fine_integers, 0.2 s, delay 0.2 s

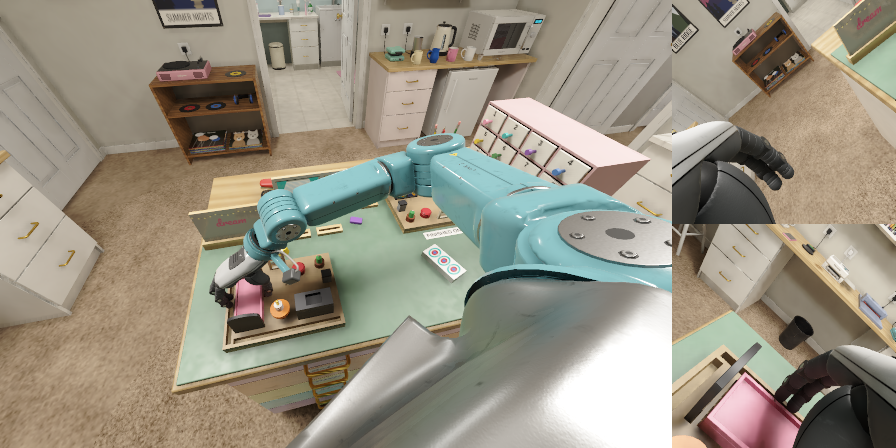R 426 -78 53, -2 0 -100, 49 87 -1, 64, tips 15 7 124, 24 86 125, 6 86 125. L 418 299 196, 0 -1 -100, -94 35 -1, 60, tips 15 -9 125, 24 -84 125, 7 -84 125. Base. Head -42 47. Camera 123 -53 533, 50 -46 -73, -67 -74 0
42649,-7820,5258,-7945,-30210,29,6381,1549,716,12424,2412,8565,12546,641,8628,12544,41790,29932,19594,17923,-25775,153,5962,1510,-938,12458,2424,-8418,12549,679,-8381,12504,0,0,0,-7354,8216

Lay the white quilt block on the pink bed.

40890,-10762,8721,-7556,-30319,40,6436,1563,677,12424,2409,8589,12545,636,8624,12547,41785,29933,19599,17922,-25776,153,5950,1514,-999,12454,2421,-8355,12547,675,-8315,12505,2,4,0,-7361,8216
